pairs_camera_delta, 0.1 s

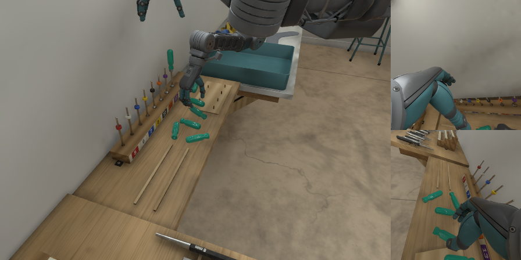R 3 -121 1040, 23 71 67, -74 57 -35, 50, tips 15 14 124, 24 79 126, 6 80 125, -10 40 66. L -99 -349 785, 0 76 65, 99 -9 11, 96, tips 15 12 123, 21 -106 124, 4 -106 125, -13 -107 122. Base. Camera 667, 0 -76 -65

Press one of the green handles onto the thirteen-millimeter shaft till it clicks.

R: position x=+4 y=+18 z=+18 rotation rx=-0.1 ry=-0.5 rz=-0.7 thumb thumb_x=-1 thumb_y=+0 thumb_z=+0 index index_x=+0 index_y=-1 index_z=+0 middle middle_x=+0 middle_y=+0 middle_z=+0 ring ring_x=+0 ring_y=+0 ring_z=+1 | L: position x=+0 y=+0 z=+0 | base forward=+0 left=+0 turn_left=+0.0
